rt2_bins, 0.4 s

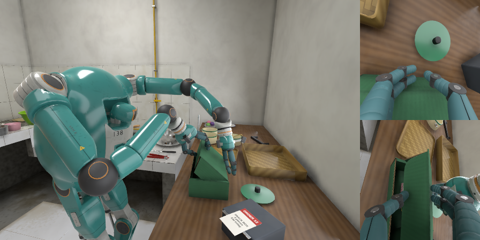R 471 73 143, 46 51 -73, 78 17 61, 44, tips 0 -32 146, 12 29 146, -12 30 146. L 608 69 69, 26 -21 -94, 24 -93 27, 14, tips 0 16 145, 12 -15 147, -12 -15 147. Base. Camera 596 -640 436, -28 93 -22, 96 29 0

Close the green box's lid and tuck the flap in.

0 125 127 112 128 128 128 169 128 128 128 128 128 128 128 128 128 128 128 128 128 128 128 226 128 128 128 128 128 128 128 128 128 128 128 128
